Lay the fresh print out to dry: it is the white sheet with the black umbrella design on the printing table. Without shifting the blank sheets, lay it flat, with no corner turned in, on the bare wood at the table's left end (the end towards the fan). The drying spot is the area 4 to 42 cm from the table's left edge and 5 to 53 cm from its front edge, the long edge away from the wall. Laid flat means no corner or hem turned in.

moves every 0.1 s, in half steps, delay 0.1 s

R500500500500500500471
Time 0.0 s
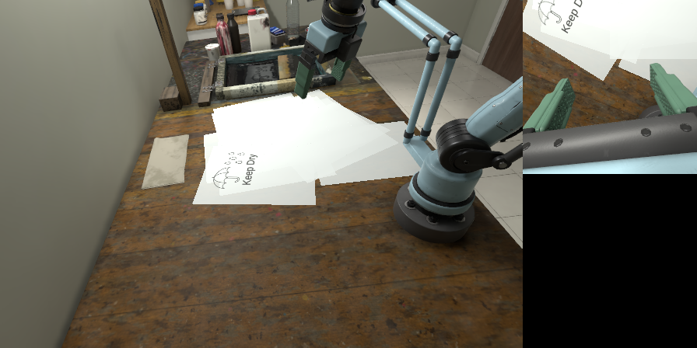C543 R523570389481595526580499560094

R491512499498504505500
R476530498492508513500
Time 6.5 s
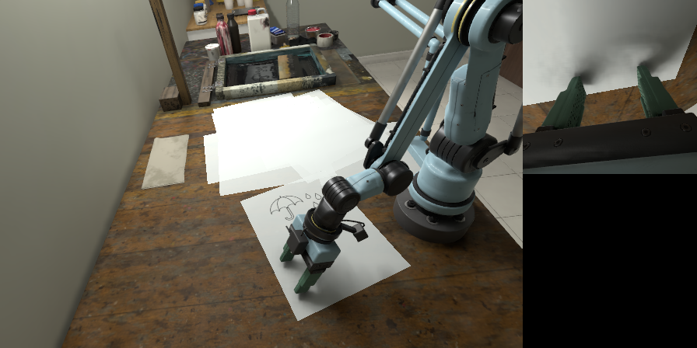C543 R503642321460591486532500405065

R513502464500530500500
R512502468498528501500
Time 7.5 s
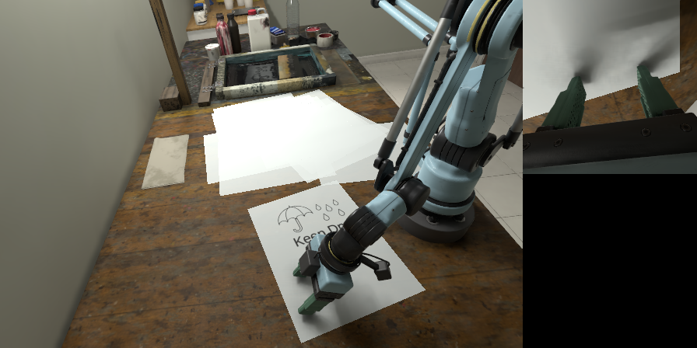C543 R507642312457590498506500400065

R502502495500512500500
R502502495500516500500
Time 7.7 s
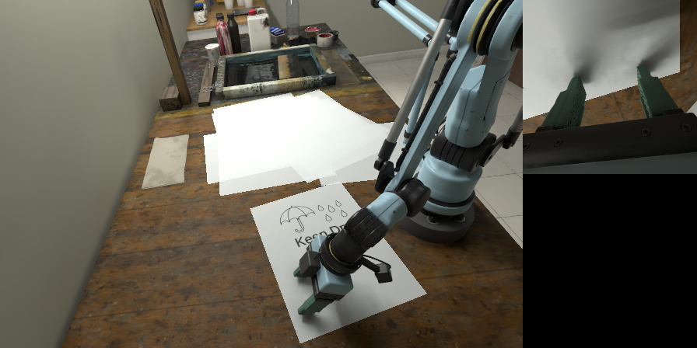C543 R507642312457590499503500400065

R505502496500518500500
R506502498500518500500
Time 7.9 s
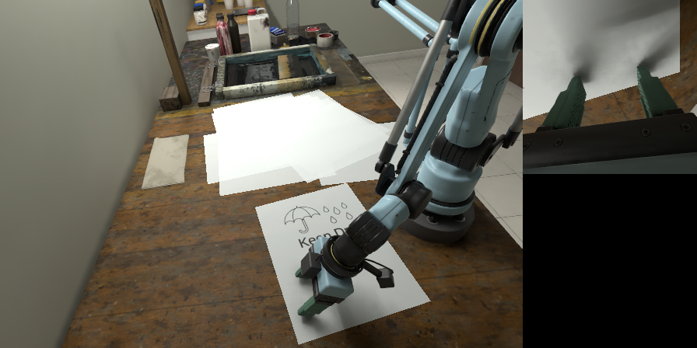C543 R507642312457590501497500400065

R508502497499518498500
R506502498499518498500
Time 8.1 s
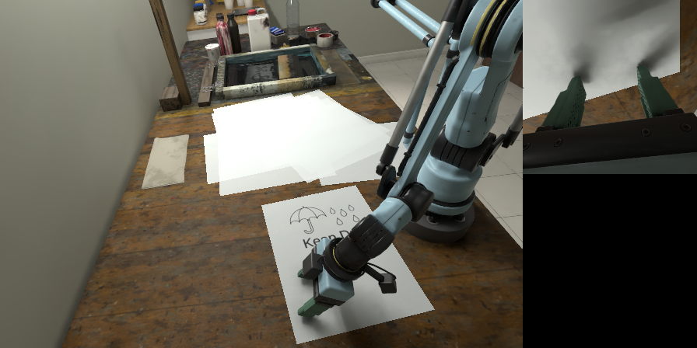C543 R508642311457590504491500400065

R506502500499516498500
R506502500500512500500
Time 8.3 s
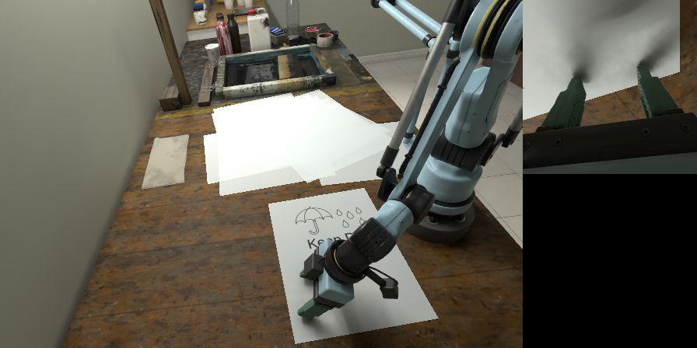C543 R508642311458590506486500401065

R504502501500508500500
hold
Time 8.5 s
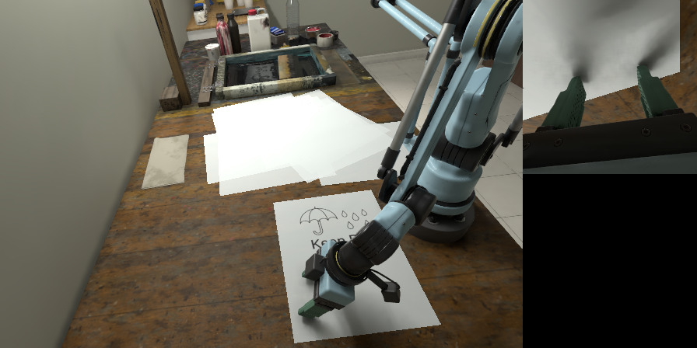C543 R509642311458590508481500402065

hold
hold
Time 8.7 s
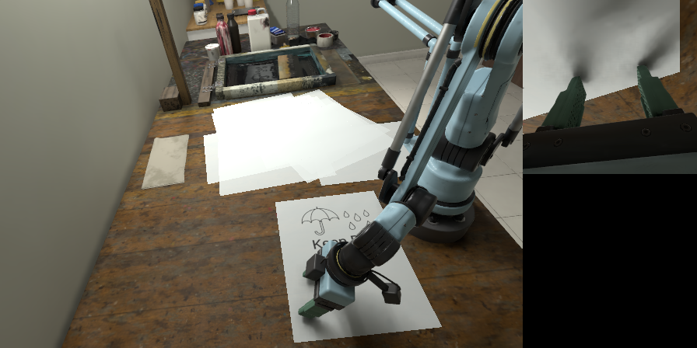C543 R509642311458590509480500402065

R500494500
R501484502497498499529
R503464501496498499500
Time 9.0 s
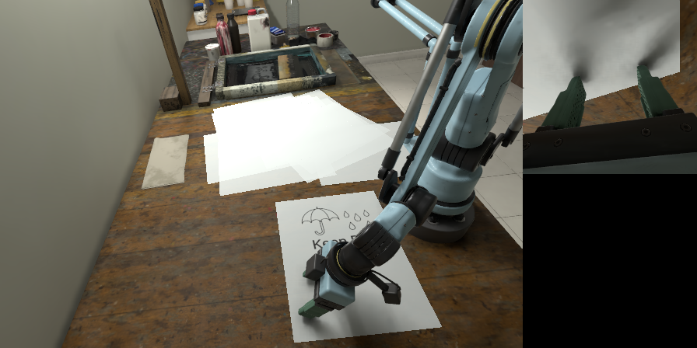C543 R509642311458590509480500402065

R505448502492498501500
R510432503485498501500
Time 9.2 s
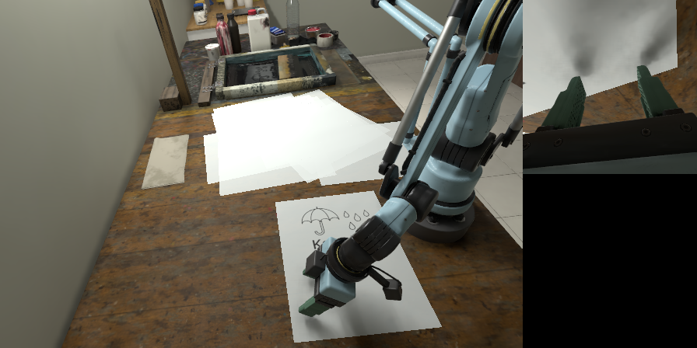C543 R509639311459591507481499402065

R515422506478496499500
R521414506471494495500
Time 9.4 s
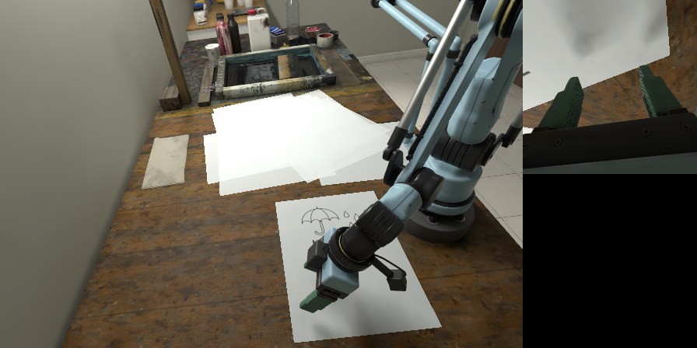C543 R510633312458591503481494402077

R525414506468492492500
R523426507471494491500
